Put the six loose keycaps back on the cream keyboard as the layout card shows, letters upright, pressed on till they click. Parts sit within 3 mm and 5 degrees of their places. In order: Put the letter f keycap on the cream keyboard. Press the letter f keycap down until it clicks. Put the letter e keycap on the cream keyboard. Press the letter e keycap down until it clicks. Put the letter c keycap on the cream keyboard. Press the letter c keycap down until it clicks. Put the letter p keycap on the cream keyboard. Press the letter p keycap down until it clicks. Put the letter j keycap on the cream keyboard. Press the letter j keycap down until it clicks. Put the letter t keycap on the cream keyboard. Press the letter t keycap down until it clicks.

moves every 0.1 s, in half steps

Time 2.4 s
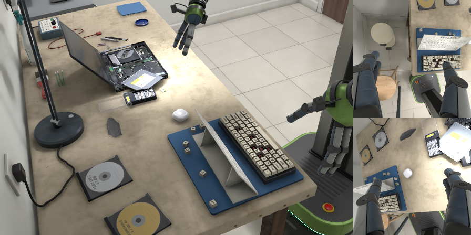C540 R493649523458583462482533593126t500425646i512574647m488574647e598590556 L561637386457590503475485596126t500575645i512426647m488426647e643583436

R501498502 L501498502
L496502512497500502500
L482506528494498506500
L467514552490496511500
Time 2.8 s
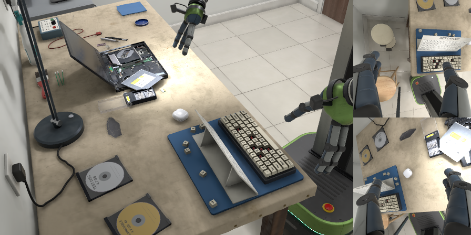C540 R493649523458583462482533593126t500425646i512574647m488574647e598590556 L560637388456590502475486596126t500575645i512426647m488426647e643583437

L452520574486494516500
L442526590484492520500
L435528599482490524500
R503500501 L431530604482490524500
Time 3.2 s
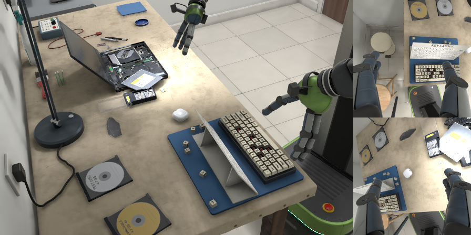C540 R493649523458583462482533593126t500425646i512574647m488574647e598590556 L549642402447584491471492595126t500575645i512426647m488426647e647587447

L431532607482492524500
L430532605485492521500
L429534603489494519500
L428532602493494514500
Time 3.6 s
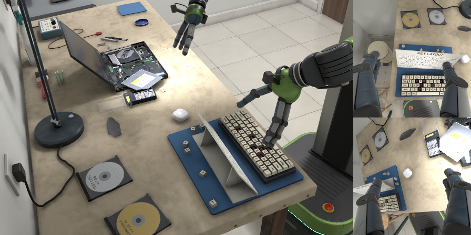C540 R493650523458583462482533593126t500425646i512574647m488574647e598590556 L537647419439577482468497595126t500575645i512426647m488426647e650589456

L428532602495494510500
L431530597496494505500
L437528591496494500500
L447522577
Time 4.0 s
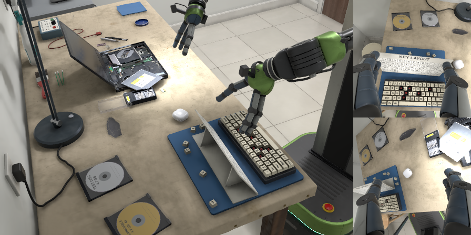C540 R493650523458583462482533593126t500425646i512574647m488574647e598590556 L525652435438575477464499593126t500575645i512426647m488426647e646588458

L459516562498496497500
L474510541
hold
L497500509
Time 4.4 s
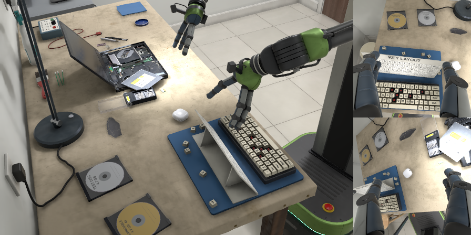C540 R493650523458583462482533593126t500425646i512574647m488574647e598590556 L520654441439576475463500593126t500575645i512426647m488426647e642587459

hold
L503498501
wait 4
L504498500
hold
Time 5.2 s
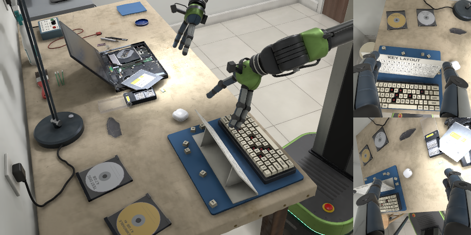C540 R493650523458583462482533593126t500425646i512574647m488574647e598590556 L521654441439576476463500593126t500575645i512426647m488426647e641587459

hold
hold
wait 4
L504498500 B501499500
L507498500
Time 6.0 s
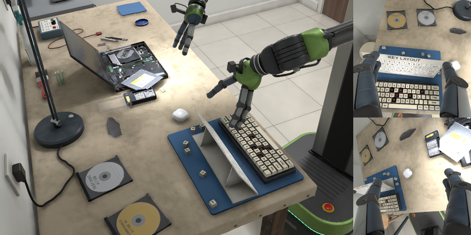C540 R493650523458583462482533593126t500425646i512574647m488574647e598590556 L521654441439576476463500593126t500575645i512426647m488426647e642587459

L511498498 B502498500
L513498499 B503497500
L516498499 B505496500
L516500499 B505496500
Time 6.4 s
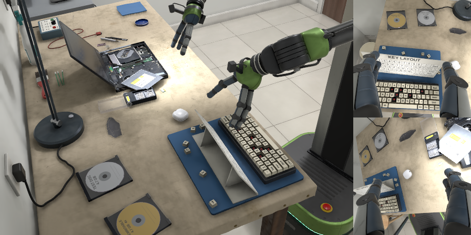C540 R491650523458583462482533593126t500425646i512574647m488574647e596590556 L521654441439576476463500593126t500575645i512426647m488426647e642588460

L518500498 B506495500
L522498498 B506494500
L527498497 B507493500
L529498498 B507493500
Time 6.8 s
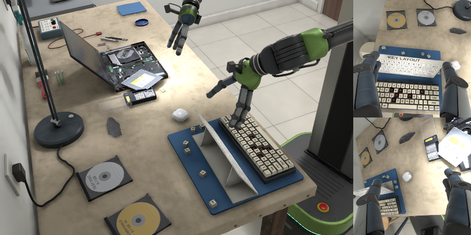C540 R488650524458583462482533593126t500425646i512574647m488574647e593590556 L520654441439576476463500593126t500575645i512426647m488426647e641588461

L529498498 B508493500
L531500497 B509492500
L533500495 B510491500
L536500496 B511491500
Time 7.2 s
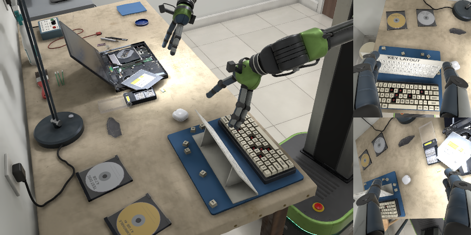C540 R483650524458583462482533593126t500425646i512574647m488574647e588590557 L520654441439576476463500593126t500575645i512426647m488426647e641589462

L538500497 B511491500
L540498496 B511490500
L542498494 B511489500
L543498496 B512489500
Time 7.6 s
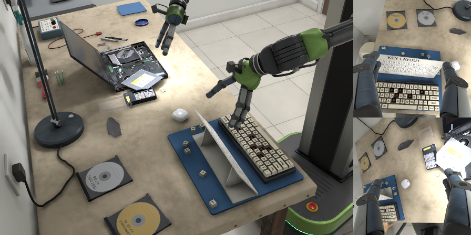C540 R476650525458583462482533593126t500425646i512574647m488574647e581590558 L520654441439576476463500593126t500575645i512426647m488426647e640590464

L543498496 B512489500
L543498496 B513489500
L544500495 B513488500
L546500494 B513488500
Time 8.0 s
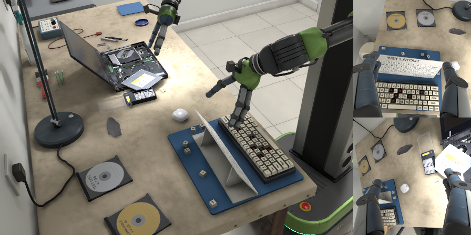C540 R469650526458583462482533593126t500425646i512574647m488574647e574590558 L520654442439576476463500593126t500575645i512426647m488426647e639590467

L547500496 B513488500
L547498496 B513488500
L547498496 B513488500
L547500496 B513488500
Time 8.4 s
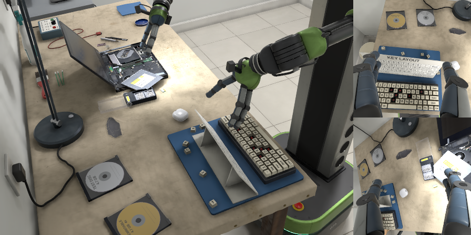C540 R462650527458583462482533593126t500425646i512574647m488574647e567590559 L520654442439576476463500593126t500575645i512426647m488426647e638590471

L546500494 B514488500
L546500494 B514488500
L546498494 B513488500
L546500494 B512489500
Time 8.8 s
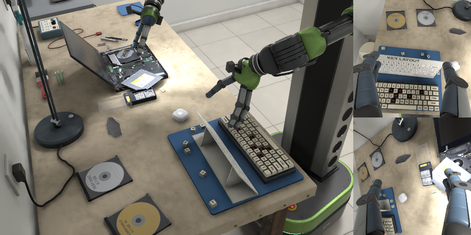C540 R454650528458583462482533593126t500425646i512574647m488574647e559590560 L520654442439576476463500593126t500575645i512426647m488426647e636590474

L546498497 B512489500
L546498497 B512489500
L543498496 B512489500
L540500496 B511490500
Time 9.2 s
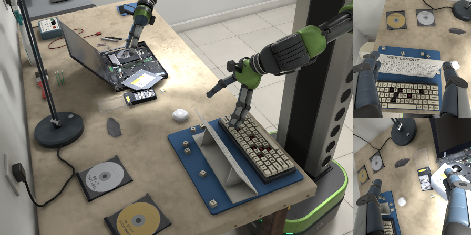C540 R448650529458583462482533593126t500425646i512574647m488574647e553590561 L520654442439575476463500593126t500575645i512426647m488426647e634589478

L537500495 B511490500
L538500497 B510491500
L536498496 B510491500
L534500497 B509492500
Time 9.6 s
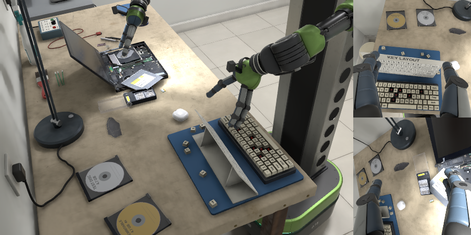C540 R442650529458583462482533593126t500425646i512574647m488574647e547590562 L520654442439576476463500593126t500575645i512426647m488426647e632588482

L531500497 B509492500
L529498498 B508493500
L527498497 B507493500
L525500498 B506494500
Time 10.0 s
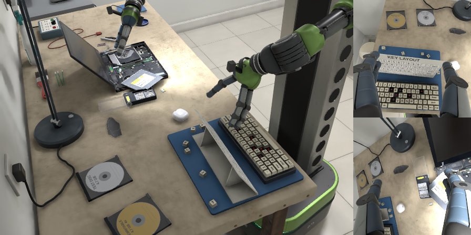C540 R437650530458583462482533593126t500425646i512574647m488574647e542590562 L520654442439576476463500593126t500575645i512426647m488426647e630587485

L522500498 B506495500
L521500499 B505496500
L518498498 B504496500
L515498497 B504497500
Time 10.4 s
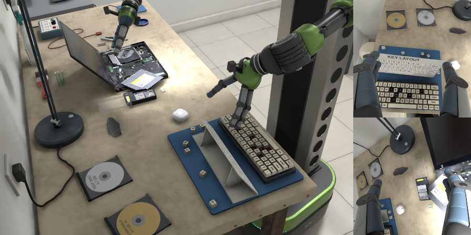C540 R435650530458583462482533593126t500425646i512574647m488574647e540590563 L521654442439576476463500593126t500575645i512426647m488426647e628587488

L513498499 B503498500
B502499500
L507500500
hold
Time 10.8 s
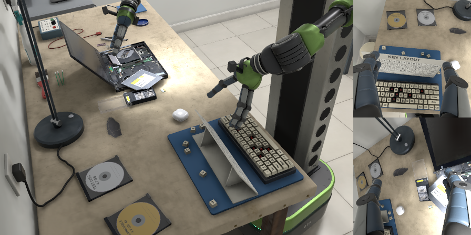C540 R434650530458583462482533593126t500425646i512574647m488574647e538590563 L521654442439576476463500593126t500575645i512426647m488426647e628587489

hold
hold
hold
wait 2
R503496501e503508501 L503498501e503508501
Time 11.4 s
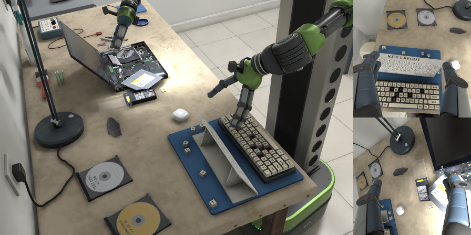C540 R434650530458583462482533593126t500425646i512574647m488574647e538590563 L521654442439576476463500593126t500575645i512426647m488426647e628587489

R503496501e504518500 L503496501e505516504
Re507530500 Le506528506
Re507540500 Le509536506
Re507546500 Le509542506
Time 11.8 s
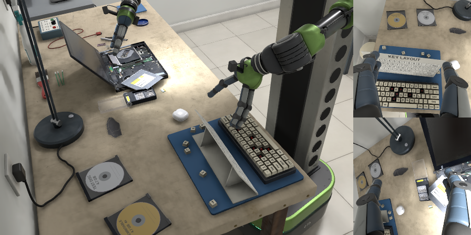C540 R434649530458583462482533593126t500425646i512574647m488574647e539594563 L521654442439576476463500593126t500575645i512426647m488426647e628590489

Re507548500 Le509544506
Re504546500 Le506544506
Re503542501 L502500499e505540504
R501500502e502536499 Le504534502
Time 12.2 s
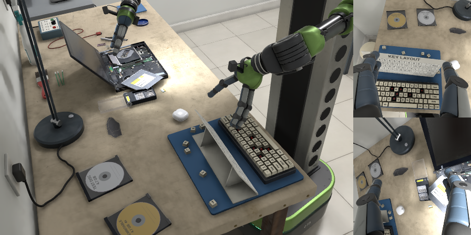C540 R434649530458583462482533593126t500425646i512574647m488574647e540602563 L521654442439576476463500593126t500575645i512426647m488426647e630597490

Re500526500 L502502499
L501500502
hold
hold
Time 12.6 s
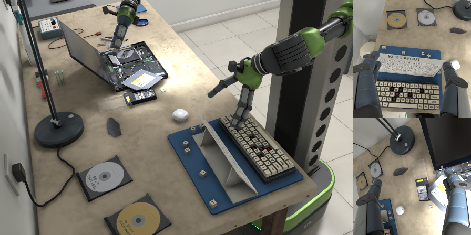C540 R434650530458583462482533593126t500425646i512574647m488574647e540605563 L521654442439576476463500593126t500575645i512426647m488426647e630600490

hold
L494504506497506502500t500497500i500504500m500504500
L487506513494514502500t500488500i500512500m500512500
R502498499 L476510522489522502500t500488500i500512500m500512500
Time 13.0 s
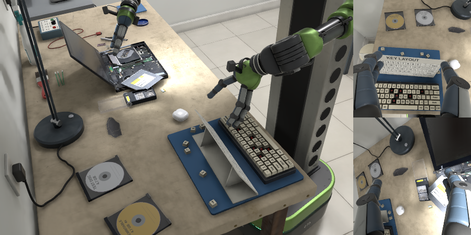C540 R434650530458583462482533593126t500425646i512574647m488574647e540605563 L520654443438575477467502594117t500568646i512434647m488434647e630601490

L470512527488526500500t500489500i500511500m500511500
L467514531486528500500t500489500i500511500m500511500
L466516532486530500500t500489500i500511500m500511500
L465516534484530498500t500489500i500511500m500511500
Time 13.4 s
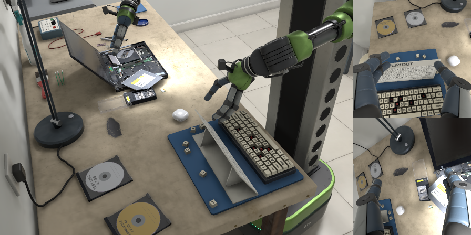C540 R434649530458583462482533593126t500425646i512574647m488574647e540605563 L514657448434573481482510598090t500554646i512447647m488447647e628602485

L463514536486530497500t500489500i500511500m500511500
L463514538487530494500t500489500i500511500m500511500
L463514538488528489500t500489500i500511500m500511500
L465512537489526486500t500489500i500512500m500512500
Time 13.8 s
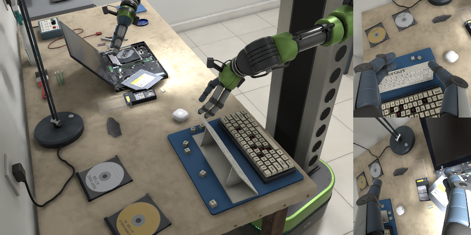C540 R434649530458583462482533593126t500425646i512574647m488574647e540605563 L507659454435574486499518598065t500541646i512460647m488460647e623603480

L466512536490524480500t500489500i500512500m500512500
L471510536492522477500t500488500i500512500m500512500
L471510536493520474500t500488500i500512500m500512500
L474510533496518472500t500487500i500513500m500513500
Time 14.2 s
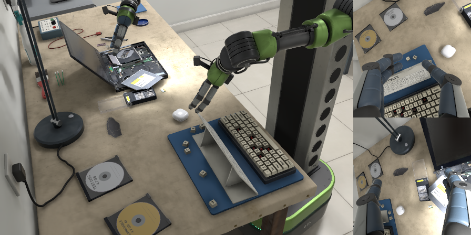C540 R434650530458583462482533593126t500425646i512574647m488574647e540605563 L502662460443582490514522597037t500527646i512474647m488474647e615605475

L476512532496516472500t500496499i500503499m500503499
L477514531498516471500t500489496i500509497m500509497
L476516530498516471500t500496499i500503499m500503499
L477518527498516471500t500489497i500509498m500509498
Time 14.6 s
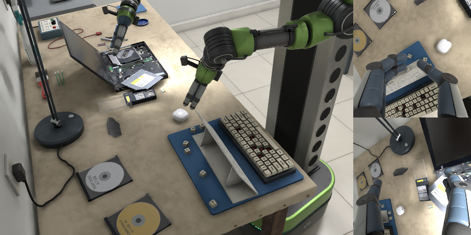C540 R434650530458583462482533593126t500425646i512574647m488574647e540605563 L498665465457590493526520594020t500518644i512482645m488482645e603605472

L477522524498516471500t500484494i500513496m500513496
L478528521500518471500t500501501i500499501m500499501
L479532519500518471500t500497500i500503500m500503500
L481536515500518471500t500510504i500493503m500493503
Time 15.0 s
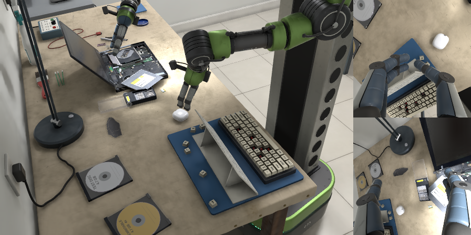C540 R434650530458583462482533593126t500425646i512574647m488574647e540605563 L495670469472596496538515591009t500512643i512487645m488487645e590604469

L487542513500516471500t500507503
L494550513500516471500
L503558515502516473500t500503501
L513564516503516475500
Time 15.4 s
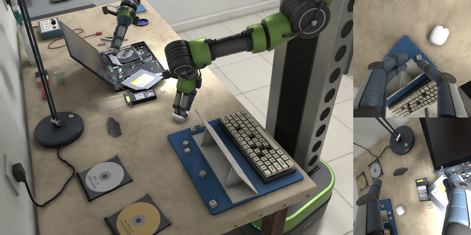C540 R434650530458583462482533593126t500425646i512574647m488574647e541605563 L494679471488599498549508587020t500519646i512482646m488482646e576600468

L520566516502516477500
L521564515502512482500
L519558511501508487500
L513548506502504492500
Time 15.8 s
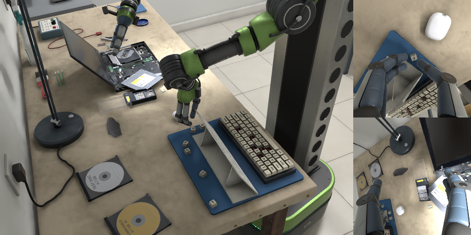C540 R434650530458583462482533593126t500425646i512574647m488574647e541605563 L497689473498600500555501584020t500519645i512482646m488482646e567597468

L509538503501504494500
L506524501
hold
hold
